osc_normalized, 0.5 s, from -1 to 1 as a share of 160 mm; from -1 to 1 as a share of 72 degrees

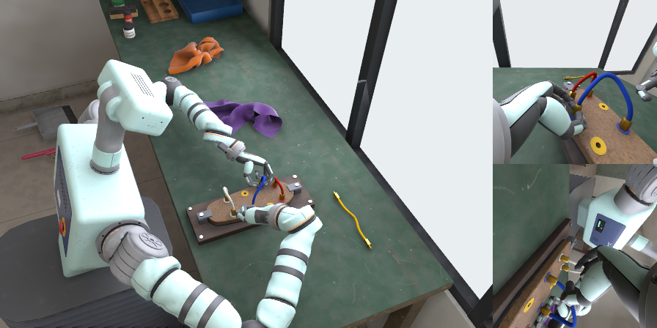R 448 -133 90, 24 79 -56, -96 29 0, 14, tips 14 21 91, 14 59 92, 5 36 62. L 511 -44 48, -14 -82 -56, -99 17 0, 1, tips 18 -29 91, 16 -48 92, 6 -38 52. Base. Camera 150 -820 1084, 25 62 -74, 93 -38 0

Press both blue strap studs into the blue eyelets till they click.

[0.000, 0.000, 0.000, 0.000, 0.000, 0.000, 0.63, 0.000, 0.000, 0.000, 0.000, 0.000, 0.000, 0.000, 0.000, 0.000, 0.000, 0.000, -0.054, 0.000, 0.000, 0.000, 1.00, 0.003, -0.006, -0.005, -0.003, -0.002, 0.006, 0.000, 0.000, 0.000, 0.000, 0.000, 0.000]
